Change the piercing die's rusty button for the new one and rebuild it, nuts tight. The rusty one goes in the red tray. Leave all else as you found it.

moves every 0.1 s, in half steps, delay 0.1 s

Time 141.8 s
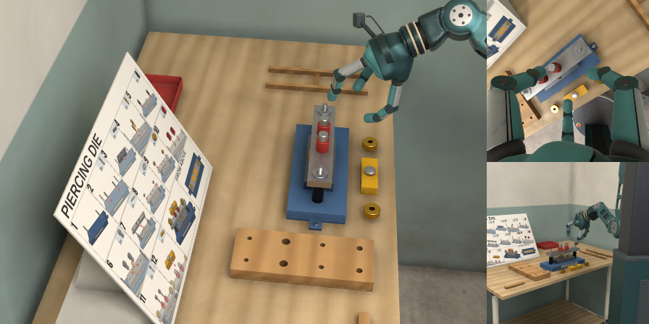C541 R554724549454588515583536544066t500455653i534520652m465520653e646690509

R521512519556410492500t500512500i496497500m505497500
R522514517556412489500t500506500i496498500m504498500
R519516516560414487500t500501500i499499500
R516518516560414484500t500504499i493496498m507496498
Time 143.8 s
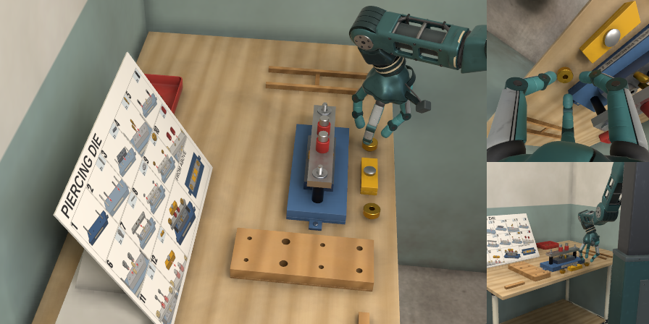C541 R566752561483598497403482485043t500470653i526515652m474515653e614678527

R500512500503502500500
R498528501
R498534501
R500530500
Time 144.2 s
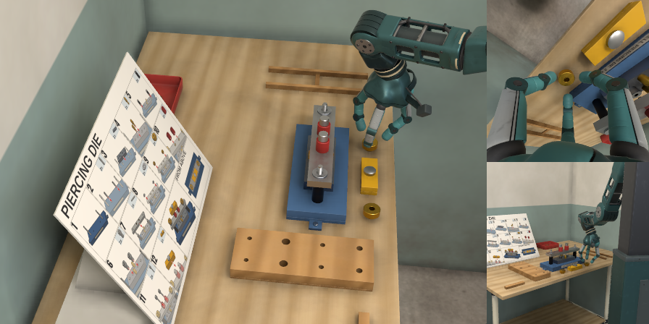C541 R566756561483598498403482485043t500470653i526515652m474515653e613677527

R500518500
hold
R500500500
Rt500503500i498499500m503498500
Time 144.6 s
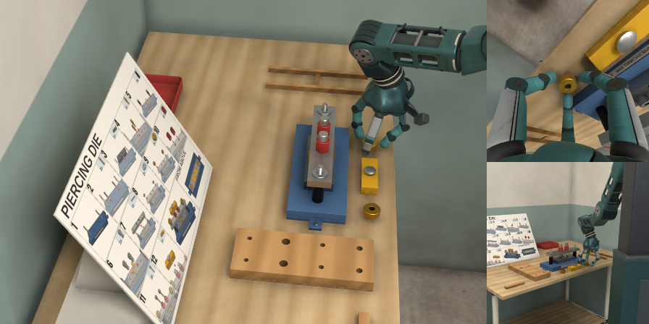C541 R566759561482598498403482486043t500470653i526515652m474515653e612676528

Rt500509500i493496500m508496500
Rt500504500i497498500m502499500
Rt500506498i493496497m507496497
Rt500503500i498499500m502499500
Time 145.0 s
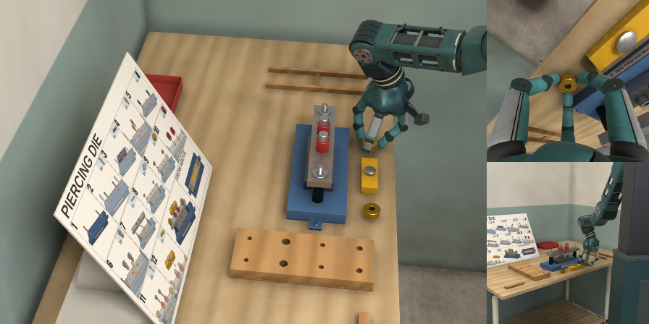C541 R566759561482598498403482486033t500476653i522512652m479512653e612676528

Rt500505500i497498500m504498500
Rt500504498i496498498m505497498
Rt500509495i488493494m513492493
Rt500515492i481489489m520489488
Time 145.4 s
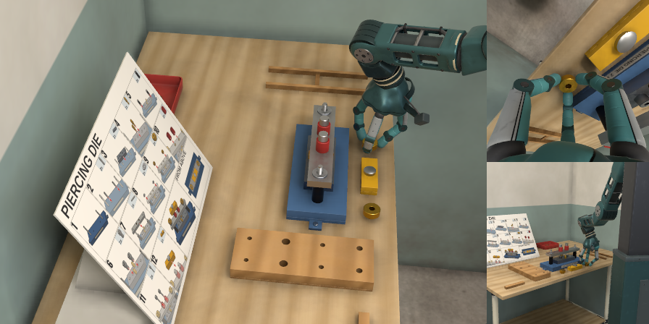C541 R566759561482598498403482486028t500478652i519511651m481511652e612677528

Ri482490490m519489489
Rt500514494m518490490
hold
hold
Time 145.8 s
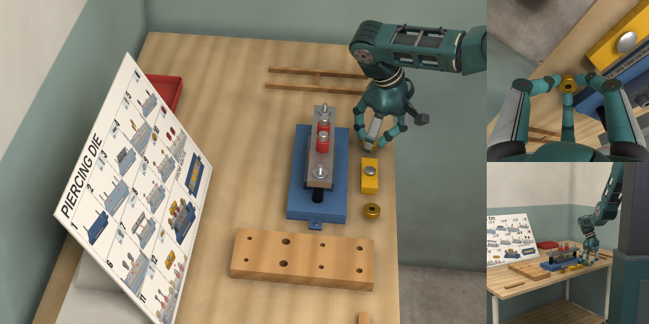C541 R566759561482598498403482486026t500479651i519511651m482511651e612676528

R500494500
R500486500
R500478500
R500472500
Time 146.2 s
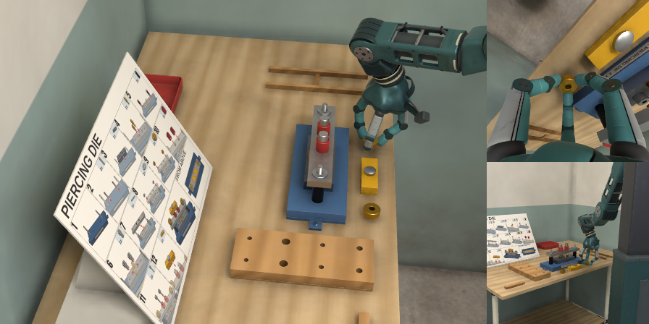C541 R566757561482598498403482486026t500479651i519511651m482511651e613677527

R500480500
hold
hold
hold
R496460501506486505500
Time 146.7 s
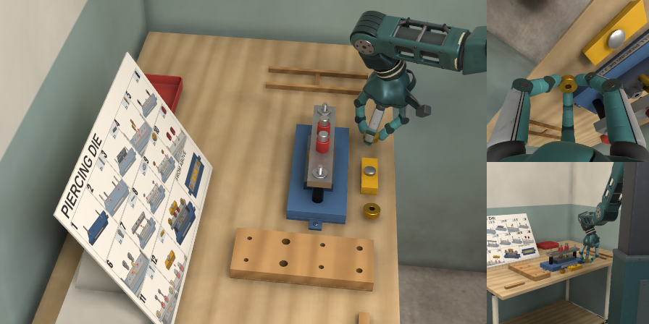C541 R566754561482598498403482486026t500479651i519511651m482511651e614678527

R488422501513468508500
R476408500517436503500
R464416501517408493500
R454432504515394487500
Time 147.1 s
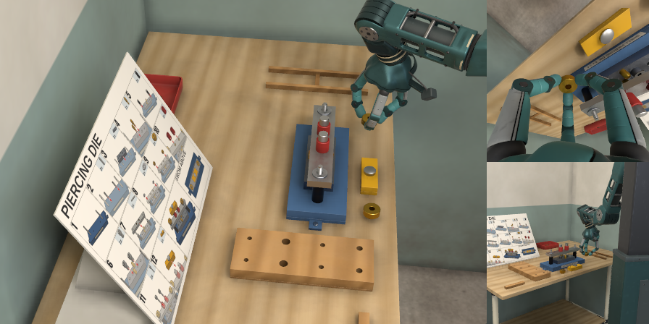C541 R562740561480598500413483454026t500479651i519511651m482511651e616680522

R450450506511392485500
R449466507508390487500
R450474506503390488500
R452482505500390490500
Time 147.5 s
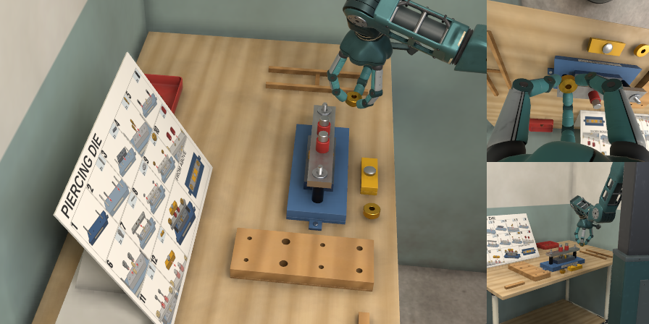C541 R552730563492600496470494405026t500479651i519511651m482511651e611678522

R452490505497390490500
R455502505493396490500
R457510506489410491500
R473510504492444496500
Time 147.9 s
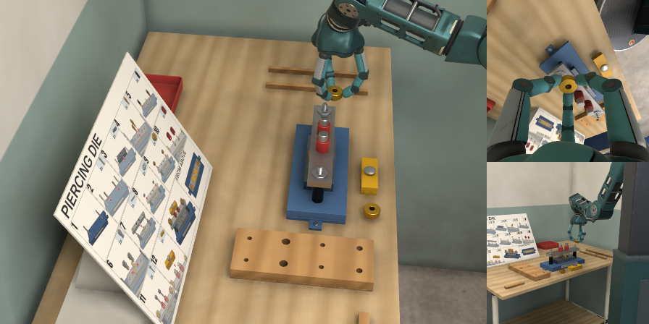C541 R543729563505599491543490410026t500479651i519511651m482511651e606673526

R491504501497478500500
hold
hold
hold
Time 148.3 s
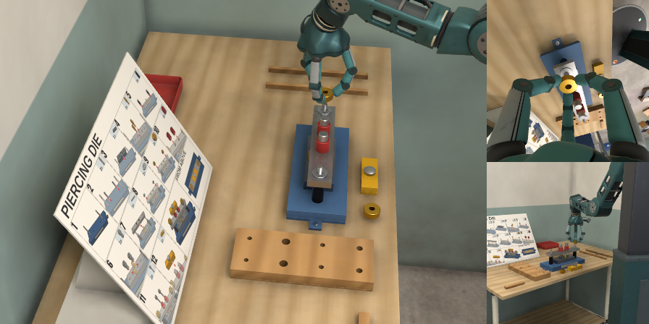C541 R541730564508599490558487419026t500479651i519511651m482511651e605673526

hold
R500502500
hold
Rt500513494m519491490
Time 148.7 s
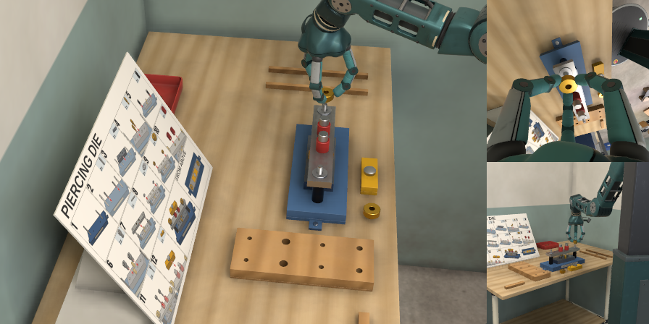C541 R541730564508599490557487419026t500479651i519511651m482511651e606673526

Rm519491490
Rm519491490
Rm519491490
R500506500m519491490
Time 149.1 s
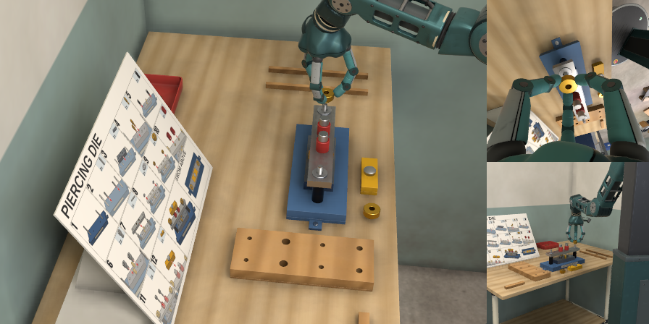C541 R541730564508599490557487419026t500479651i519511651m482511651e606673526

R499514498499500498500i482491491m519491490
R500520497i482491491m519491490
R499520498i482491491m519491490
R500516500i482491491m519491490
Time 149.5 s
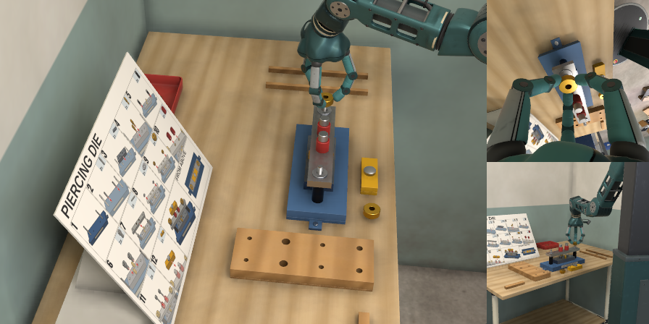C541 R541734563509599489557486419026t500479651i519511651m482511651e605673526

R500508500i482491491m519491490
Ri482491491m519491490
Ri482491491m519491490
Ri482491491m519491490
R502502499499526498500i482491491m519491490
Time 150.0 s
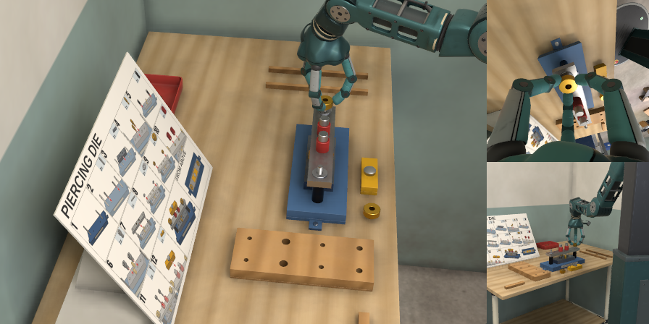C541 R541735564509599489557486419026t500479651i519511651m482511651e605673527

R504502499497574500500i482491491m519492490
R504502499497610500500i482491491m519492490
R503502498497624500500i482491491m519492490
R503502498497626500500i482491491m519492490
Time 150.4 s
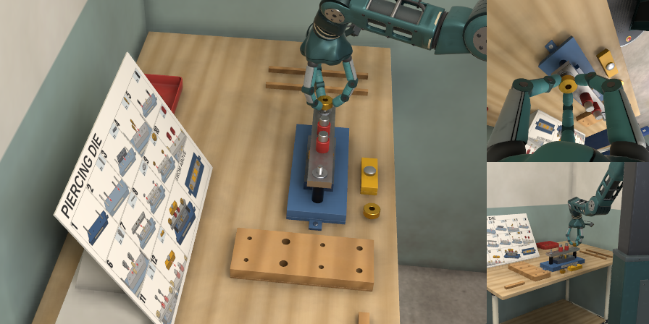C541 R541735564499599484496484401026t500479651i519511651m482511651e600669528

R503502498497626500500i482491491m519492490
R502502496498626501500i482491491m519492490
R502502496498626501500i482491491m519492490
R501502494497626500500i482491491m519492490
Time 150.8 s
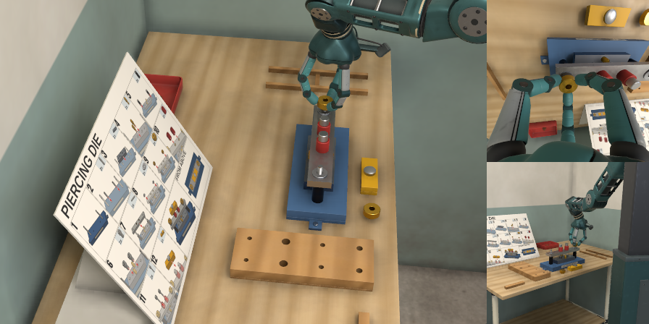C541 R541735564485598490421482442026t500479651i519511651m481511651e594662531

R501502494497626500500i482491491m519492490
R499502496497626500500i482491491m519492490
R498502497497626500500i482491491m520492490
R498502497498626501500i482491491m520492490
